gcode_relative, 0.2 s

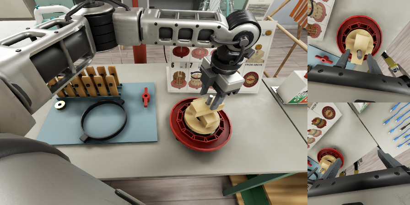R 562 -273 301, 0 0 -100, 0 -100 0, 110. L 448 7 174, 0 0 -100, -73 -68 0, 52. Base. Head 26 52. Camera 108 33 527, 56 27 -78, 43 -90 0

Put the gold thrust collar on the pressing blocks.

T2 G91 G1 X-10.7 Y38.4 Z16.6 A0.0 B-0.1 C5.1 S51.6
